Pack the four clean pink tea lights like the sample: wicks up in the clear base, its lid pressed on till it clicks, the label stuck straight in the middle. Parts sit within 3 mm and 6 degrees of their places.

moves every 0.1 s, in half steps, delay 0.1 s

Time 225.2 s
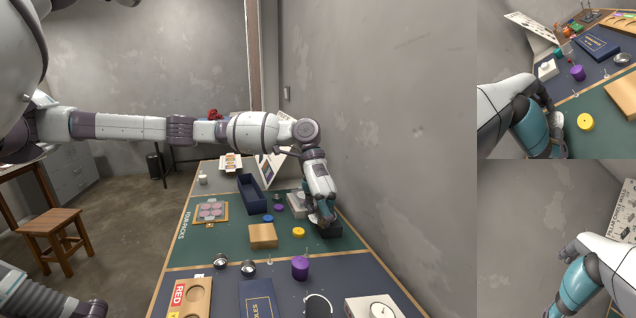C520 R512469330573505568566521428119t521486652i530630654m506630655e439535229 L549597377501600497485503599019t524469633i525414635m508446586e445539445

L500488500
Lt500501500m500500502
Lm500500502
Lm500500502
L500496500i500499500m500500502
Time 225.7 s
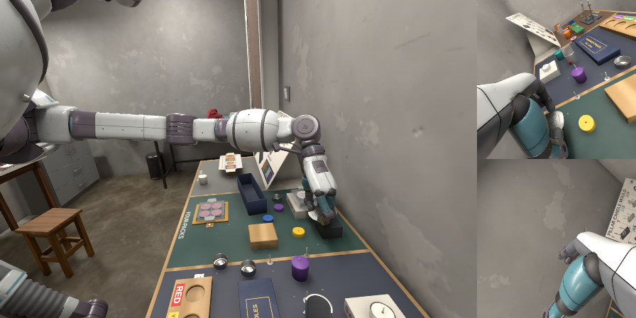C520 R512469330573505568566521428119t521486652i530630654m506630655e439535229 L549595377501600497485503599020t524470633i525414635m508446589e445539446

L493476503t500501500m500500502
L482452506t500502500i500498500m500500502e494476535
L463438516t500503500i500498500m500500502e485474562
L445438522500500502500m500500502e475478578
L429456530499500504500e467492587
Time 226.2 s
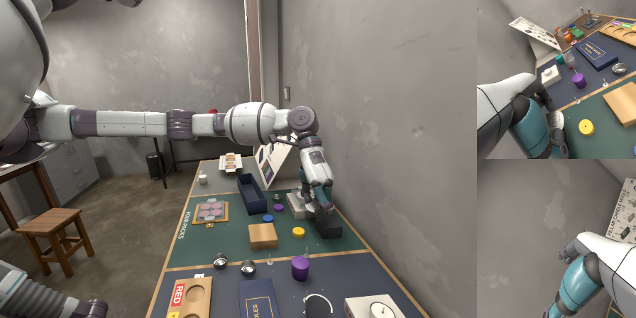C520 R512469330573505568566521428119t521486652i530630654m506630655e439535229 L542584380501600497485503599024t524472633i525411635m508446592e442534457

L422472533499502506500t500501500e461500585
L417488536499502506500i499499500e455506586
L416498533498500508500e452508581
L414500535
L414502535499500506500i499498500
